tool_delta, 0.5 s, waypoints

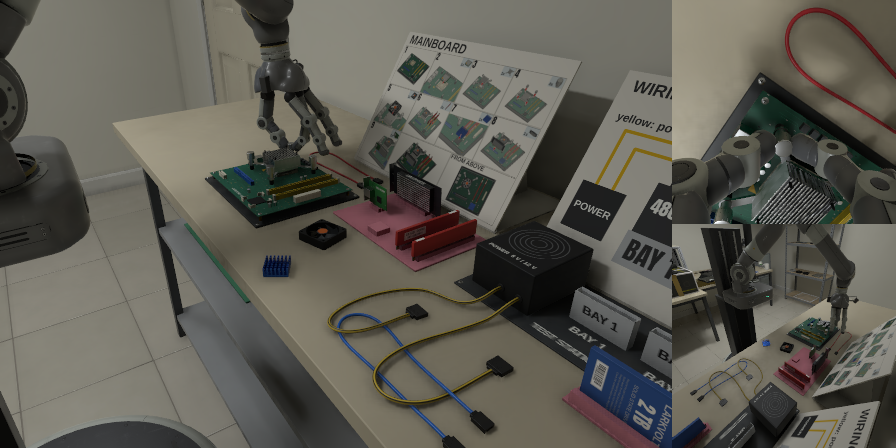R -108 375 1080, 11 99 -5, 90 -12 -41, 9, tips 0 -18 175, 30 96 176, 0 14 177, -30 94 176. Camera 434, -1 47 88, 100 2 0

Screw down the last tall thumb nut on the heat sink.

R500500499499499507491t500499500i500500500m500501500r500500500
